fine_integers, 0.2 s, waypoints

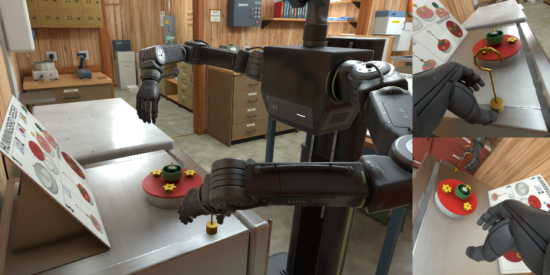R 468 -236 171, 0 0 -100, 49 87 0, 41, tips 13 12 104, 18 66 106, 3 66 106, -10 67 103, -23 68 92. L 490 161 56, -39 -23 -89, -50 87 -1, 48, tips 13 -9 105, 18 -70 105, 3 -70 105, -11 -71 103, -23 -72 92. Base. Camera 757 639 443, -45 -82 -35, -88 48 1
46773,-23570,17144,-8024,-30366,-22,4132,1299,1215,10426,1769,6619,10563,310,6594,10560,-1042,6671,10259,-2305,6791,9152,49005,16084,5626,6947,-25931,1773,4817,1285,-888,10487,1772,-6973,10542,322,-6957,10525,-1053,-7057,10251,-2324,-7213,9151,0,0,0

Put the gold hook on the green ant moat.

46769,-23570,17147,-8024,-30365,-31,4126,1306,1223,10428,1768,6685,10560,310,6580,10558,-1038,6676,10256,-2300,6808,9150,48307,15566,4064,6950,-25930,1776,4900,1296,-791,10495,1769,-7023,10551,324,-6954,10493,-1055,-7054,10250,-2319,-7244,9195,-7,-1,1
